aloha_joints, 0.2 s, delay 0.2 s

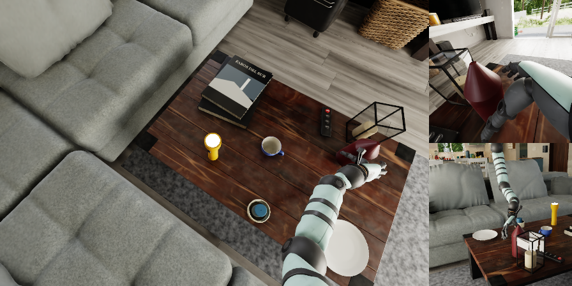R joints 68 24 57 26 -27 63, 171 -661 503, 45 -52 -72, -75 -66 0, 96, tips 15 -25 117, 28 119 116, 5 119 117, -17 119 114, -42 112 96. Torso joints 12. Base. Camera 249 -27 1272, 32 -17 -93, -47 -88 0
[1.182, 0.418, 0.992, 0.455, -0.472, 1.094, 1.00, 0.015, -0.025, 0.117, 0.028, 0.119, 0.116, 0.005, 0.119, 0.117, -0.017, 0.119, 0.114, -0.042, 0.112, 0.096, 0.012, 0.000, 0.000, 0.000]

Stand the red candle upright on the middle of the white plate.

[1.160, 0.570, 0.707, 0.450, -0.355, 1.162, 1.00, 0.015, -0.024, 0.117, 0.027, 0.115, 0.118, 0.005, 0.117, 0.119, -0.018, 0.118, 0.115, -0.042, 0.112, 0.096, 0.012, 0.000, 0.000, 0.000]
